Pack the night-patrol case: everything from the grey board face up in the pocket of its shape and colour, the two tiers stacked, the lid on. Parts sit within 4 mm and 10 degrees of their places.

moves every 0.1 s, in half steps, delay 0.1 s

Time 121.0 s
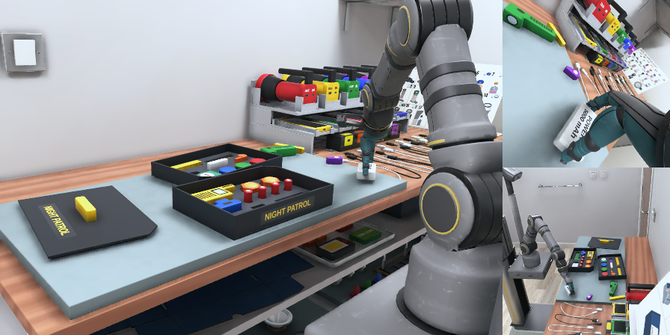C517 R573577516500600500526500596079t512495605i518587605m503585606e566496421

R416432411500528500500
R400454393500534500500
R391478381500538500500
R387490380498540498500
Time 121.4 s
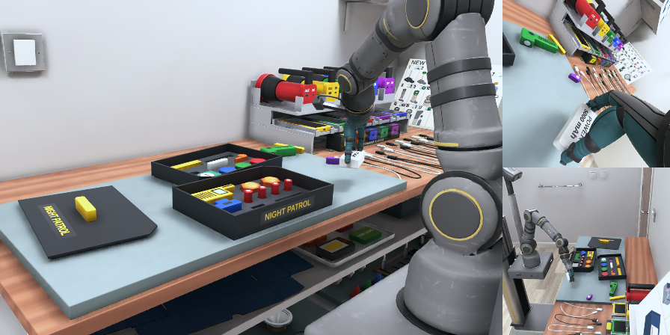C517 R558567501499600500542500591078t512494604i518585605m503584605e564490407

R387496380498540498500
R387500380498538498500
R393500385500536500500
R404502396500532500500
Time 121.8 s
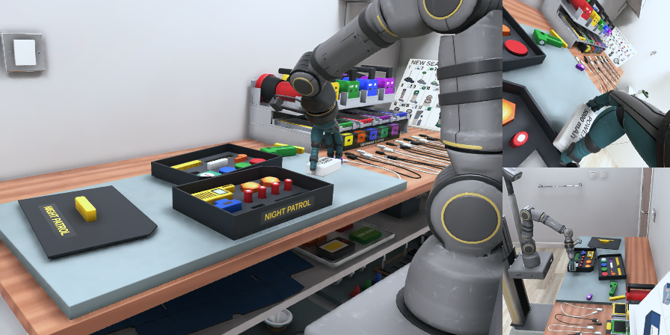C517 R539566480500600500561500579078t512494604i518585606m503584605e566489399

R427516420498526500500
R449534446498518500500
R473546472
R489544489t500520502i499489502
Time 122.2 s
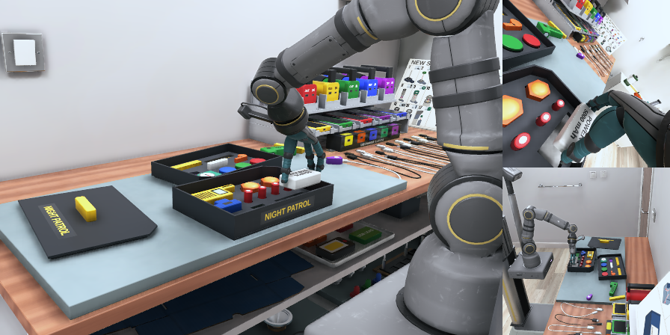C517 R527570467500600500572500569078t512494604i518585606m503584605e562489398

R498530498
hold
hold
hold
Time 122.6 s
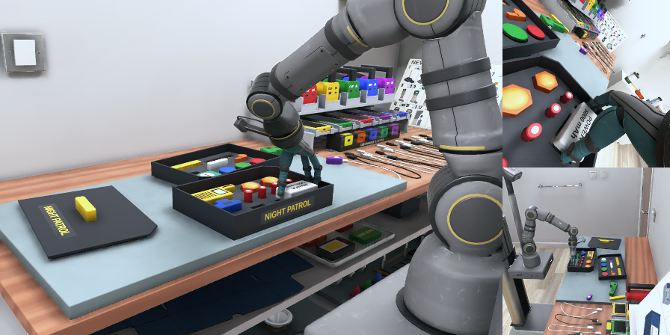C517 R526575466500600500573500569078t512494604i518585605m503585605e559490398

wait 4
R502498502
hold
hold
R500500502
R500502502502500500500
hold
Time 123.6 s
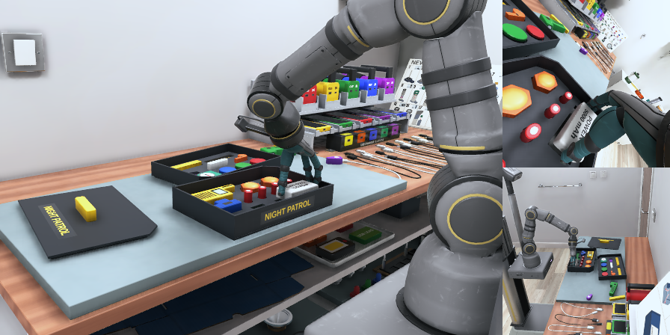C517 R526575466500600500573500569078t512494604i518585605m503585605e559490398

R500504502502498500500
R500504502
R500508500
R502510500
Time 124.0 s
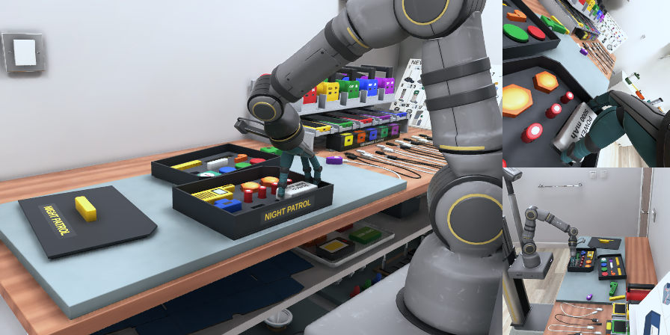C517 R526576467500600501572499569078t512494604i518585605m503585605e559490398

R502512500
R500510502
R500510502
R500508502
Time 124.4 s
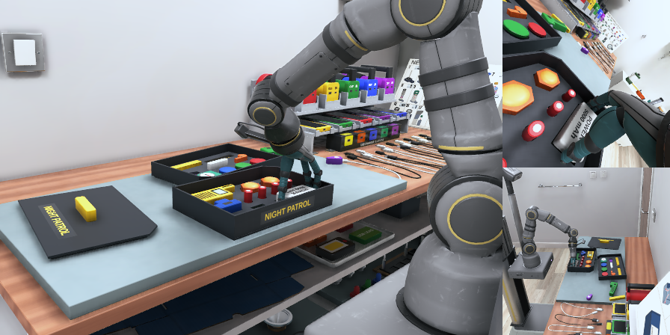C517 R526578466500600501572499569078t512494604i518585605m503585605e558490399

hold
hold
hold
Rt500514502i500492502m501494501
Rt500505501i500497501m500498500
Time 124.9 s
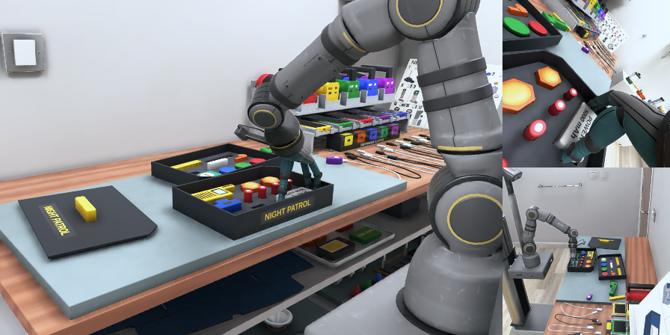C517 R527579466500600501572499569078t512494604i518585605m503585605e557491399

Rt500499500i500501500m500501500
Rm500501500
Rt500499500i500501500m500502500
R500496500t500499500i500501500m500502500
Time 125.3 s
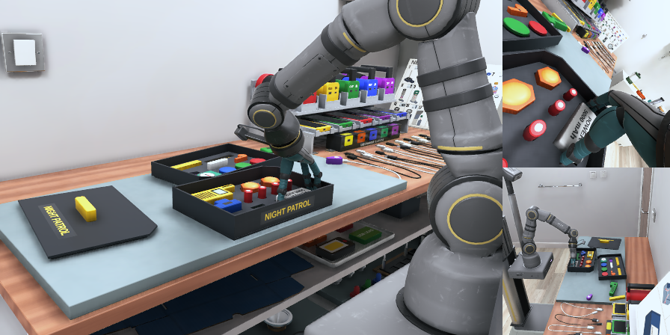C517 R527579466500600501572499569081t512492604i518587605m503586605e557491399

R500484500
R500470502t500502501m500497500
R503454508500502500500t501500500m500491500
R507448515498504500500m500488500
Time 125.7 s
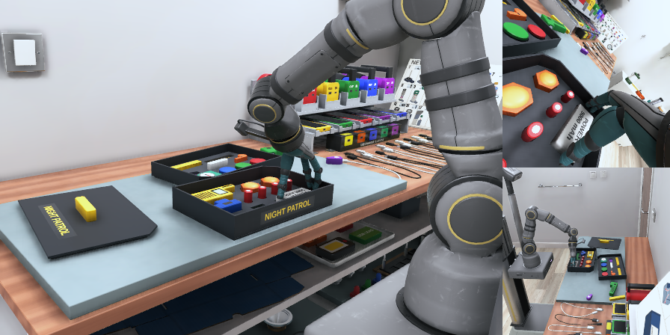C517 R526575466500600501572499569081t512492604i518588605m503586605e558490399

R517460537496514498500i500501500m500488500
R528478562493522495500t500506502i500499501m500501500
R541494593491534493500t500514502i500493502m500501500
R550500614489542493500t500507501i500496501m500497500
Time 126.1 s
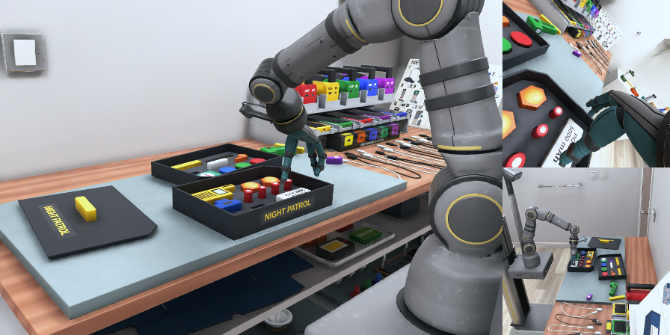C517 R530569473501600498578500563076t513494604i518588605m503577606e558490400

R558500627487548493500t500508499i500493500m500495499
R560500629487550493500t500506499i500490500m500495500
R555500622490546495500i500490500
R550500606492540497500i500496500
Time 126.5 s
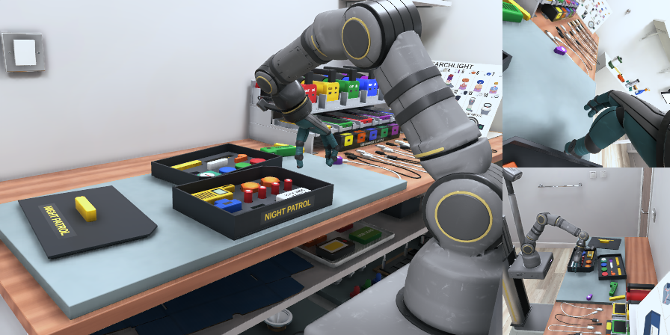C517 R539569494504599490593500538058t513505605i518577606m503573605e546500415

R537500579494528499500i500497500m500499500
R525500552496518498500t500502500i500500499m500499500
R510500527498508500500t500509500i500495500m500496500
R503500510500504500500t499500500i500498500m500499500
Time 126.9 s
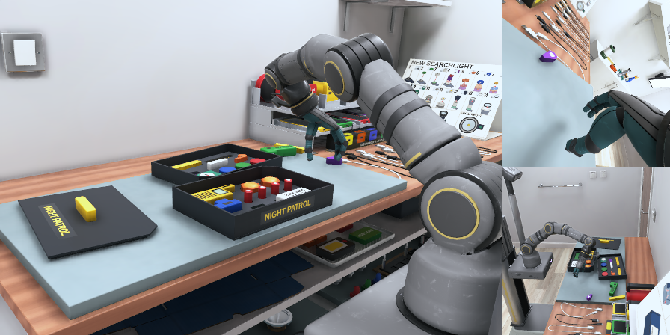C517 R546569507504599485598500521053t513507605i518573605m503572605e543514431

hold
R500498500t500496500m500502500
hold
B501499500
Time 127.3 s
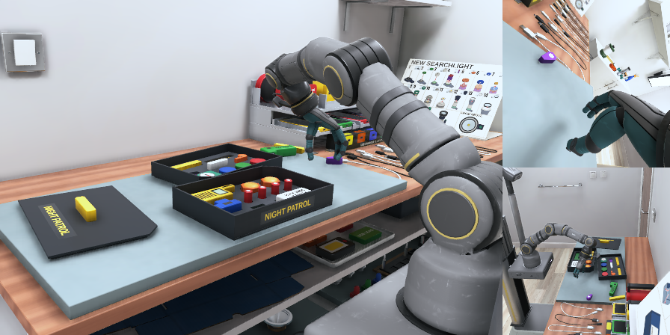C517 R546569508503599485598500520051t513508605i518571606m503571605e543515433

B504493500
B510481500
B518466500
B524454500
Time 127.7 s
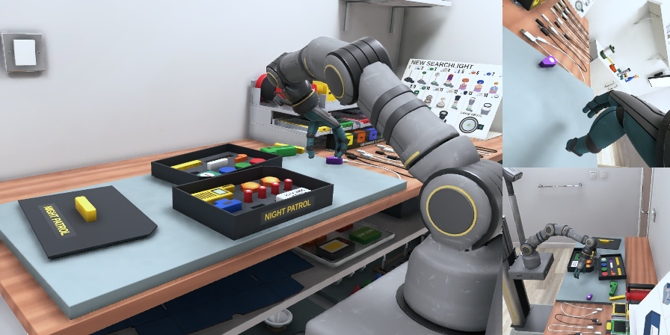C517 R547569512503599485598500520052t513507605i518571606m503572605e544515436

B528448500
B529446501
B527448501
B523455500
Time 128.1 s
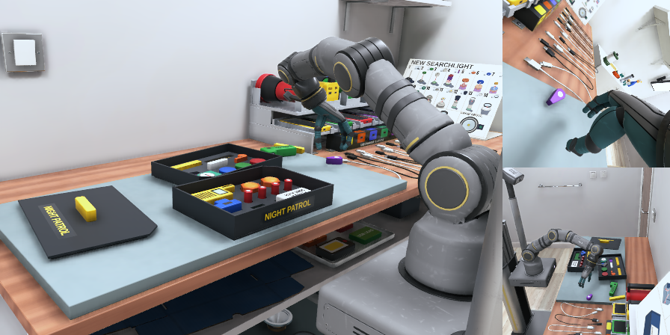C517 R555569535503599485598500521052t513507605i518571606m503572605e551515457

B518466500
B511480500
hold
hold
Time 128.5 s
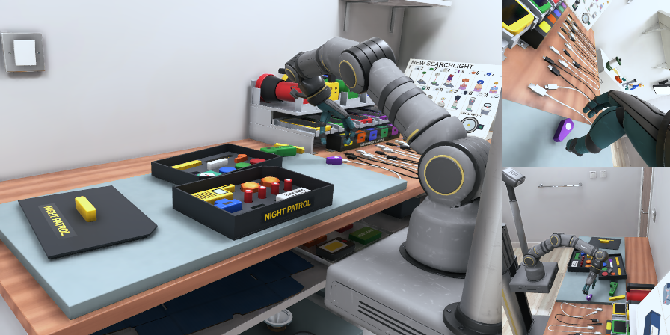C517 R559570549503599484598500521052t513507605i518571606m503572605e557515473

hold
hold
hold
R502516502
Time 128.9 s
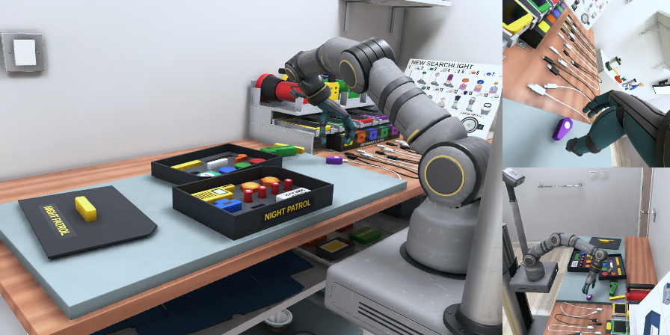C517 R559569548503599485598500521052t513507605i518571606m503572605e557515473

R502534502
R502546502500502500500
R502544502
R502538500
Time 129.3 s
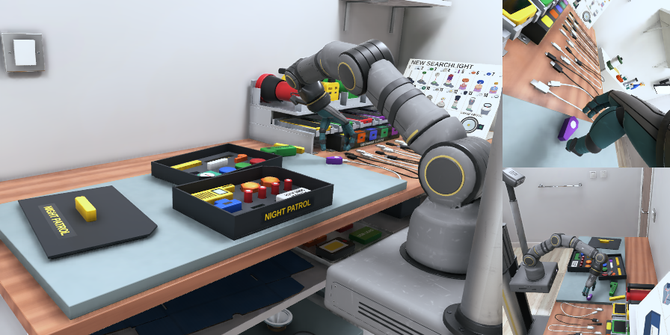C517 R559575548503599485598500520052t513507605i518571606m503572605e556516473

R502534500t500502500i500498500m500497500
R500526500t500504500i500496500m500495500
R500518500m500495500
R500510500t500504500i500496500m500495500
